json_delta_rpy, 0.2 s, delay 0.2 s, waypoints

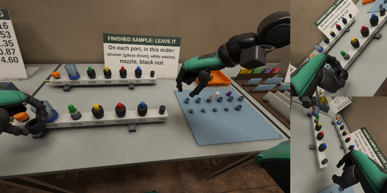R 368 -259 172, 0 0 -100, 82 57 0, 13, tips 15 27 124, 15 66 126, 7 43 74, -10 40 66, -22 39 59. L 404 196 127, -1 -2 -100, -85 52 0, 29, tips 15 -25 124, 23 -70 125, 6 -69 125, -10 -43 56, -22 -42 51. Base. Head -19 36. Camera 149 -28 409, 67 -26 -69, -32 -95 5

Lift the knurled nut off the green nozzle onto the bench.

{"right": {"position": {"x": 0.3, "y": -0.2, "z": -0.2}, "rotation": {"roll": -0.1, "pitch": 0.1, "yaw": -0.8}, "thumb": {"thumb_x": -0.1, "thumb_y": 0.0, "thumb_z": 0.0}, "index": {"index_x": 0.0, "index_y": -0.4, "index_z": 0.0}, "middle": {"middle_x": -0.1, "middle_y": 0.1, "middle_z": 0.2}, "ring": {"ring_x": -0.1, "ring_y": 0.4, "ring_z": 0.0}, "little": {"little_x": 0.2, "little_y": 0.2, "little_z": -0.1}}, "left": {"position": {"x": -11.4, "y": 27.8, "z": -72.3}, "rotation": {"roll": 0.3, "pitch": -0.9, "yaw": -24.3}, "grip": 0.16, "thumb": {"thumb_x": 1.9, "thumb_y": -23.5, "thumb_z": -7.7}, "index": {"index_x": -2.0, "index_y": 13.9, "index_z": -3.9}, "middle": {"middle_x": 0.1, "middle_y": 9.8, "middle_z": -3.1}, "ring": {"ring_x": -0.1, "ring_y": -0.3, "ring_z": -0.2}, "little": {"little_x": 0.6, "little_y": 0.9, "little_z": 0.6}}, "base": {"forward": -0.2, "left": 0.4, "turn_left": 0.0}, "head": {"pan": 0.2, "tilt": 0.0}}
